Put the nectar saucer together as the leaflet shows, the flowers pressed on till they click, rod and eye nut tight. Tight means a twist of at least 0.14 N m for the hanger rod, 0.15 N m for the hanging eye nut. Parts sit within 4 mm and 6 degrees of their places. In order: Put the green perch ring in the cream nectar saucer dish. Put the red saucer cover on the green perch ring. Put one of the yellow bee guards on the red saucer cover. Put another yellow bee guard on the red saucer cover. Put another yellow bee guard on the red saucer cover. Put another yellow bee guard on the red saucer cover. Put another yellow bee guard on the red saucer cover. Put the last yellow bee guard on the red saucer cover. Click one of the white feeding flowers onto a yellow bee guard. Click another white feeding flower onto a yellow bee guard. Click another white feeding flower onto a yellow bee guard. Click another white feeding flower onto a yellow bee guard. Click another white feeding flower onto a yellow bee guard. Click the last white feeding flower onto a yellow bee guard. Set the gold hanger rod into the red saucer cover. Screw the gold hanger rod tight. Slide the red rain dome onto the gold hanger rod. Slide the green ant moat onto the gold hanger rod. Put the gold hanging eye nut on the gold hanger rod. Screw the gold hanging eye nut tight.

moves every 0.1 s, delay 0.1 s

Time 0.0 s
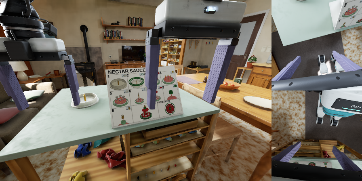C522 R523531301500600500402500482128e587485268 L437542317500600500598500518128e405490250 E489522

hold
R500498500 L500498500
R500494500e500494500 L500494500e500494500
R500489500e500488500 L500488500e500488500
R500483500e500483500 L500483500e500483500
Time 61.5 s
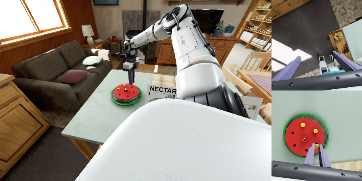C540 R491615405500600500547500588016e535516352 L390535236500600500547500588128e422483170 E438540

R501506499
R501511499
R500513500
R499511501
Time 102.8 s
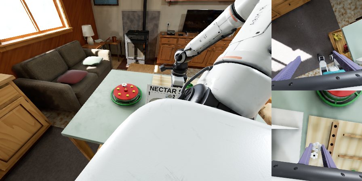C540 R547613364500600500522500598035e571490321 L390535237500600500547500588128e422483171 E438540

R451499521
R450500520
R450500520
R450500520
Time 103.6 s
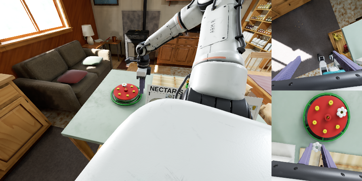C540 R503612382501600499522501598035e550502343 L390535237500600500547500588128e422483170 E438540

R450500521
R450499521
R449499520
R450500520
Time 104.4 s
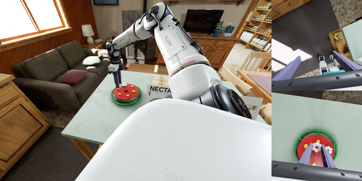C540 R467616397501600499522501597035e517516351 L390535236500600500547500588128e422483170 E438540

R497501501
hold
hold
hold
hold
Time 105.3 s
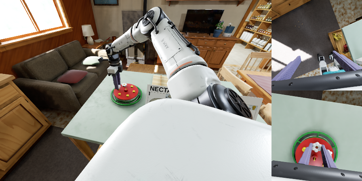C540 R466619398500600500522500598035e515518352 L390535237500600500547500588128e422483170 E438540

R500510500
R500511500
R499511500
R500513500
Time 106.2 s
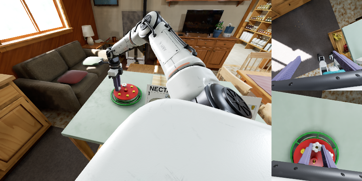C540 R466622398500600501522499598035e514519352 L390535237500600500547500588128e421484170 E438540

R500500499
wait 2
R500500499499500500510
R500500499499500500508
hold
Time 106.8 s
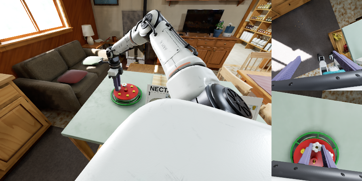C540 R466622398500600500522500598035e514519352 L390535237500600500547500588128e422483170 E438540

hold
R500496500
R500488500
R503482499
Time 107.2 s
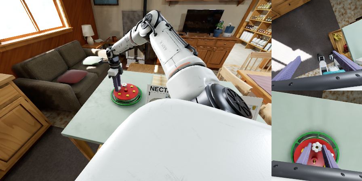C540 R466621397500600500522500598043e515518352 L390535237500600500547500588128e422483170 E438540

R510481496
R523486492500500500509
R538494487
R547499483
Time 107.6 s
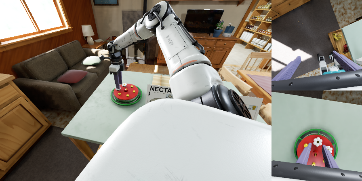C540 R474614395500600500522500598043e527511351 L390535237500600500547500588128e422483170 E438540

R550500481
R550500480e546489490
R551500480e541487486
R551500481
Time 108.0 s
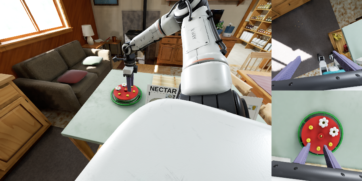C540 R495614386499600500522500598052e548506346 L390535236500600500547500588128e422483170 E438540

R552500481
R552500481
R552500481
R552500481
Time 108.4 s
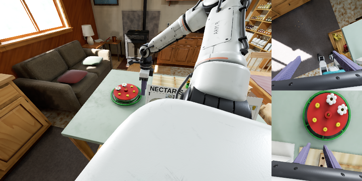C540 R517614377499600500522500598052e562499336 L390535236500600500547500588128e422483170 E438540

R552499482
R552499482
R551500481
R550500480
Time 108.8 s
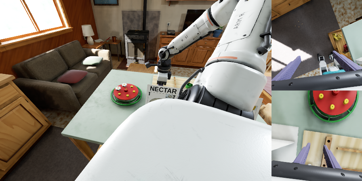C540 R540614369499600500522500598052e571493324 L390535236500600500547500588128e422483170 E438540

R550500481
R550502482
R547506482
R537511486
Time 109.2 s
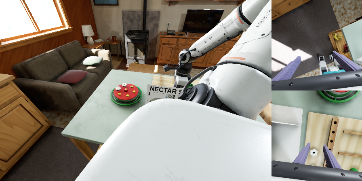C540 R561615361499600500522500598052e580491313 L390535237500600500547500588128e422483170 E438540

R521514492
R509512497
R503506499
hold
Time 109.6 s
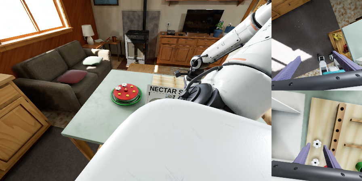C540 R570620357499600500522501598052e582493312 L390535237500600500547500588128e422483170 E438540

R500500500
hold
R500503501
R500507501
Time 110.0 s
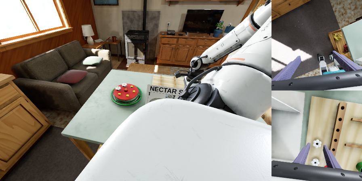C540 R570621357500600500522500598052e582494313 L390535237500600500547500588128e422483170 E438540

R500513501500500499500
R500519501
R500520501
R500515500
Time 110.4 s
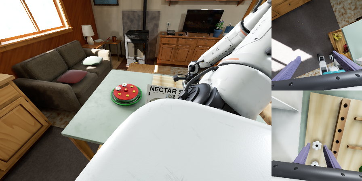C540 R570628358501600499522501598052e581497319 L390535237500600500547500588128e422483170 E438540

R500509500
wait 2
R500500500500500500460
R500500500500500500460
R500500500500500500460
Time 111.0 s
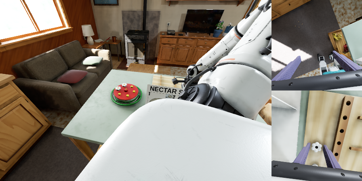C540 R570630358501600500522500598052e580498321 L390535237500600500547500588128e422483170 E438540

hold
R500500500500500500463
hold
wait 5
R499493500
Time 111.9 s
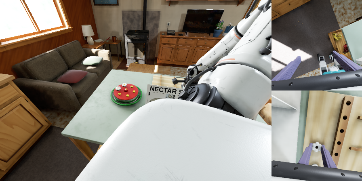C540 R570630358501600500522500598035e580498321 L390535237500600500547500588128e422483170 E438540

R499483500
R499469500
R495460503
R482467510
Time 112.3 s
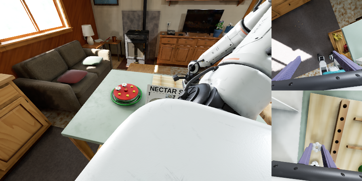C540 R569620358501600500522500598035e580492313 L390535237500600500547500588128e422483170 E438540

R468480518
R460492524
R456498527
R455500527
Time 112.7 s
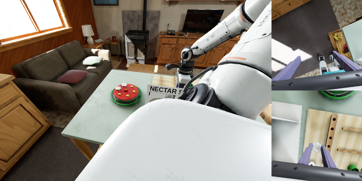C540 R555612366501600499522501598035e574492320 L390535237500600500547500588128e422483170 E438540

R455500526
R456501526
R456501526
R455500526
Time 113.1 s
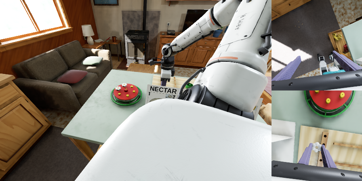C540 R535613378501600499522501598035e567498333 L390535237500600500547500588128e422483170 E438540

R455500527
R456500527
R456500526e477523523
R456500526e474522521
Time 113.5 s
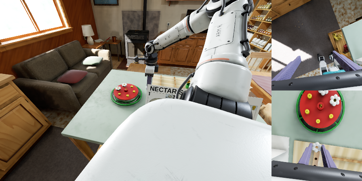C540 R516613390501600499522501598035e557508344 L390535236500600500547500588128e422484170 E438540

R458499525e471520519
R460500524e465514516
R460502523
R468506518
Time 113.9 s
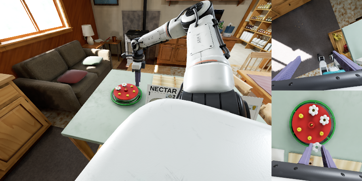C540 R498613401502600498522501597035e541515352 L390535237500600500547500588128e422483170 E438540

R479510511
R489508505
hold
hold
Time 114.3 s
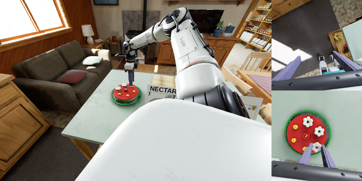C540 R491616405501600499522501598035e535518353 L390535236500600500547500588128e422483170 E438540

hold
R501505500
R502509500
R501511500
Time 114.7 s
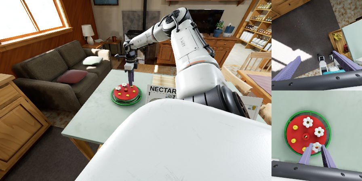C540 R491618405501600500522500598035e535518353 L390535237500600500547500588128e422483170 E438540

R500510500
R500510500
R500511500
R500511500
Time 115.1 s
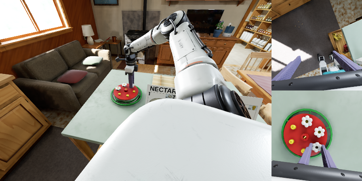C540 R491622405501600500522500598035e534520354 L390535237500600500547500588128e422483170 E438540

R500512500
hold
hold
R500506501
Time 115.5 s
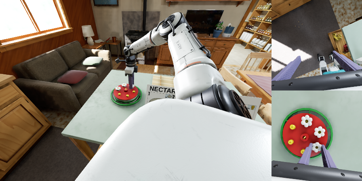C539 R491623405501600500522500598035e533521355 L390535237500600500547500588128e421484171 E438540

R499501502
R499500502
hold
hold
hold
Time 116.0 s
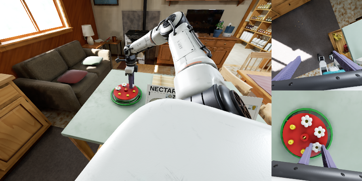C540 R491622405501600500521500598035e533520354 L390535237500600500547500588128e422483170 E438540

R500500500500500500500
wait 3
R500500500500500500510
R500500500500500500508
hold
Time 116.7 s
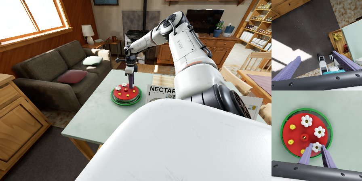C540 R491622405501600500521500598035e534520354 L390535237500600500547500588128e422483170 E438540

hold
hold
R500493500500501500500
R499485501
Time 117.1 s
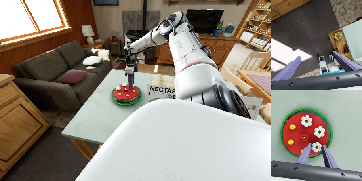C540 R491621405501600500522500598043e534520354 L390535236500600500547500588128e422483170 E438540

R502481499500502500500
R508482496500504500509
R520488491500508500500
R531495486500513500500
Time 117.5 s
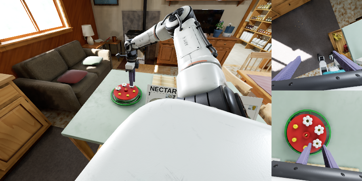C540 R495614403500600500528500596043e541516352 L390535237500600500547500588128e422483170 E438540

R537499481499516500500
R540501479499518500500
R542501478499519499500e528480482
R543500479500519499500e519474480
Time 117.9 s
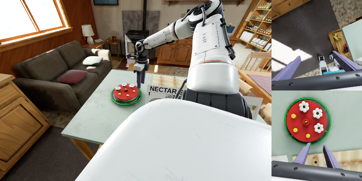C540 R512614394500600500552500585052e556510345 L390535236500600500547500588128e421483170 E438540

R544500479500518499500e516474479
R544500479499518499500e514476479
R543500479499519499500
R543500479500519500500
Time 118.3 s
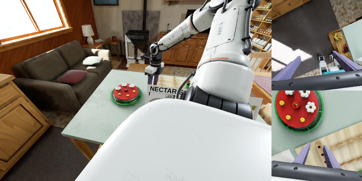C540 R531614385500600500574500567052e563499336 L390535237500600500547500588128e422483170 E438540

R543500479500518500500
R543499479499518499500
R542500480499518499500
R542500480500518499500
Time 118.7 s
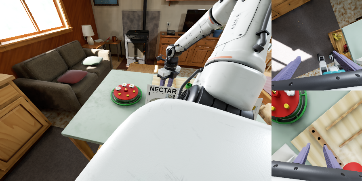C540 R550614376500600500590500543052e568493327 L390535237500600500547500588128e422483170 E438540

R542500479500518500500
R542500479500519500500
R542500480500519499500
R542500479499518499500
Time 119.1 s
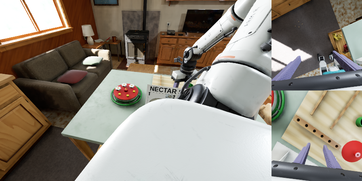C540 R568614366500600501599500516052e573489318 L390535237500600500547500588128e422484170 E438540

R543500479499518500500
R543500480500518500500
R539503481500516499500
R534507483500514499500
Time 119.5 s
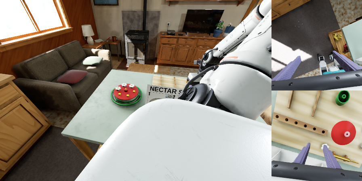C540 R586615357499600500599501489052e578489311 L390535237500600500547500588128e421484170 E438540

R524512489500509499500
R513515494500504499500
R505511497
R502504499
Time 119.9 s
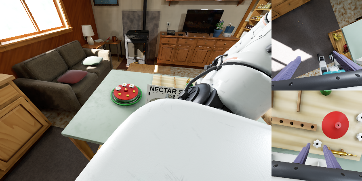C540 R594620354500600501598500480052e581492311 L390535236500600500547500588128e422483170 E438540

hold
hold
R500505500
R500511500499500501500
R500517500
